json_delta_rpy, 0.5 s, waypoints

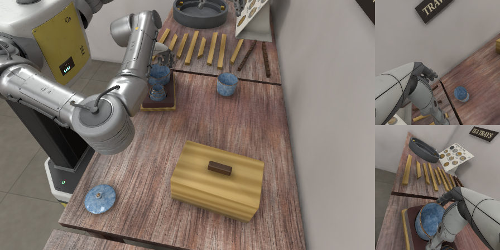R 428 71 76, 1 3 -100, 53 85 3, 102, tips 9 -8 134, 26 110 135, 7 109 135, -11 46 62. L 627 131 306, 0 0 -100, -100 0 0, 104, tips 9 10 133, 25 -112 135, 6 -113 135, -11 -113 131. Camera 682 -624 608, -12 64 -76, 98 22 3

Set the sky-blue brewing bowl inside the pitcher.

{"right": {"position": {"x": 4.1, "y": -0.1, "z": 19.0}, "rotation": {"roll": 0.0, "pitch": 0.0, "yaw": -0.5}, "grip": 0.99, "thumb": {"thumb_x": -0.4, "thumb_y": -0.8, "thumb_z": 0.0}, "index": {"index_x": -0.1, "index_y": 0.4, "index_z": 0.1}, "middle": {"middle_x": -0.1, "middle_y": 1.4, "middle_z": -0.1}, "ring": {"ring_x": 0.0, "ring_y": -1.9, "ring_z": 8.0}}, "left": {"position": {"x": 0.0, "y": 18.2, "z": -0.1}, "rotation": {"roll": 0.0, "pitch": -1.3, "yaw": 0.0}}}
